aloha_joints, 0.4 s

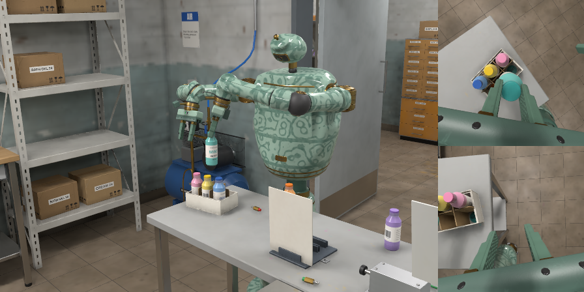R joints 80 73 -67 128 -138 106 19, 429 -318 242, 35 0 -94, 1 -100 0, 44. L joints 98 -3 -77 75 -130 103 -12, 486 -126 297, 19 -27 -94, -84 -54 -2, 27. Torso joints 383. Base. Camera 1972 1072 765, -76 -59 -26, -61 79 -3
[1.719, -0.045, -1.349, 1.317, -2.267, 1.799, -0.210, 0.25, 1.405, 1.275, -1.161, 2.240, -2.405, 1.856, 0.331, 0.40, 0.383, 0.000, 0.000, 0.000]

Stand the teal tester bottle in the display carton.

[1.687, -0.161, -1.335, 1.170, -2.302, 1.770, -0.274, 0.19, 1.402, 1.276, -1.161, 2.240, -2.405, 1.852, 0.333, 0.40, 0.384, 0.000, 0.000, 0.000]
